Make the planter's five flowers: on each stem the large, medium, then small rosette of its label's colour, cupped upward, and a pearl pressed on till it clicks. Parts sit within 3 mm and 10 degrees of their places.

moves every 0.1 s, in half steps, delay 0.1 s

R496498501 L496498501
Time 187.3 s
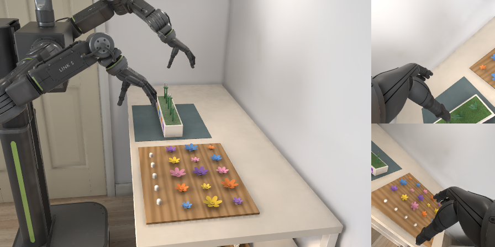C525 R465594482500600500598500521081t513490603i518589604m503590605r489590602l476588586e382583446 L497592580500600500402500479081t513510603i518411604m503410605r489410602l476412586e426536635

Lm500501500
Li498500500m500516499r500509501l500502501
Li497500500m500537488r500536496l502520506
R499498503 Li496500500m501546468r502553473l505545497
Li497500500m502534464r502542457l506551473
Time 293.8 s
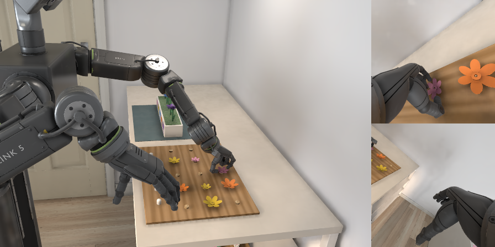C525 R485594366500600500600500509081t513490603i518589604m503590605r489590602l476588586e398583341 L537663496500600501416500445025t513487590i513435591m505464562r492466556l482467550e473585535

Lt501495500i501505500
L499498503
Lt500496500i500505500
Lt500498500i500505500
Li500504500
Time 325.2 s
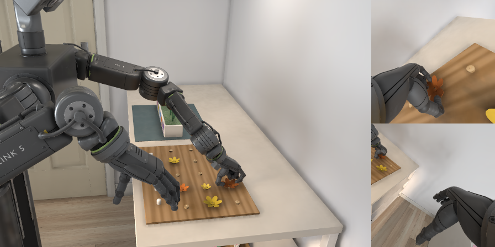C525 R485594366500600500600500509081t513490603i518589604m503590605r489590602l476588586e398583341 L541662475500600500406500467023t514485590i514436592m505464562r492466555l482467550e473592523

Li500499500
Lt500498500i500499500
Lt500497500
Lt500499499i500503499
Lt500497499i501505499m500500498r500500498l500500498
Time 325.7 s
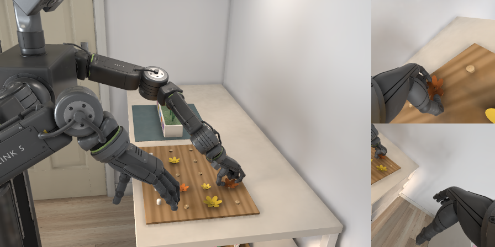C525 R485594366500600500600500509081t513490603i518589604m503590605r489590602l476588586e399583341 L541662475500600500406500467021t514484591i514436592m505464562r492466555l482467550e473592523

Lt500498499m500500497
L496496501r500500498l500500498
L496494501m500500497r500500498l500500498
L496488501r500500498
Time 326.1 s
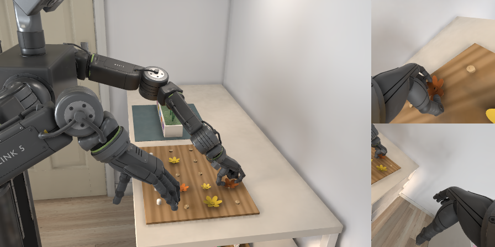C525 R485594366500600500600500509081t513490603i518589604m503590605r489590602l476588586e399583341 L541662475500600500406500467021t514484590i514438591m505464560r492466553l482467548e473592523

L497482503i500503499
L493470511e502478518
L487460523e505468532
L477448546
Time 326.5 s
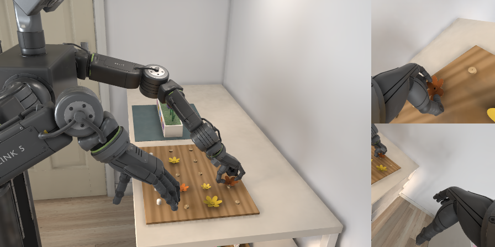C525 R485594366500600500600500509081t513490603i518589604m503590605r489590602l476588586e399583341 L541659476500600500406500467020t514484590i514438591m505463558r492466552l482467547e474591524

L466440568
L455438591500502500500
L446442609e473452625
L442448621499504503500e461454629
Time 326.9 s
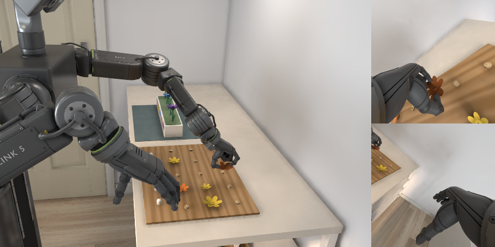C525 R485594366500600500600500509081t513490603i518589604m503590605r489590602l476588586e399584341 L536650486500600500406501467020t514484590i514438591m505463558r492466552l482467547e473584537

L437452627499506503500t500497499m500500499r500499499l500499499e446456634
L436454629501506502500i500504499e435462632
L437454631501506502500e424466625
L437456631501506502500m500500499r500500499e415468617
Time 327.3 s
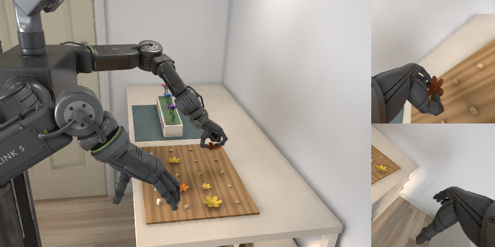C525 R485594366500600500600500509081t513490603i518589604m503590605r489590602l476588586e399584341 L527643506500600500405500470020t514484590i514438591m505463557r492465551l482466546e466577558

L437456631501508502500l500500499e402472616
L434456630e393476608
L434456630500508500500e383478599
L434456630500506500500
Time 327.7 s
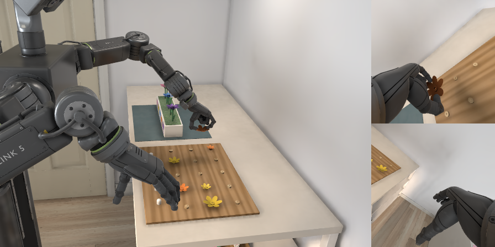C525 R485594366500600500600500509081t513490603i518589604m503590605r489590602l476588586e399584341 L517636527500600500404500474020t514484590i514438592m505463556r492465550l482466545e451572577

L437456631500506500500
L437456631501506502500
L437456631501506502500
L436456629501506502500
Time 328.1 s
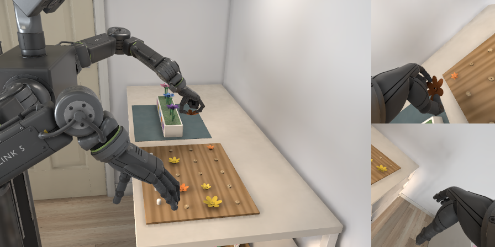C525 R485594366500600500600500509081t513490603i518589604m503590605r489590602l476588586e399584341 L508629547500600500403500477020t514484590i514438592m505463556r492465550l482466545e431571591

L436456629501506502500
L436456629500506500500
L437458627500506500500
L440462622
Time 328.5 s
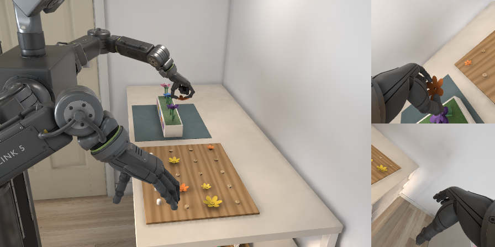C525 R485594366500600500600500509081t513490603i518589604m503590605r489590602l476588586e399584341 L498622568500600500402500480020t514484590i514438592m505463556r492465550l482466545e410574598

L445470612500504500500
L452478594
L462488576
L474494553
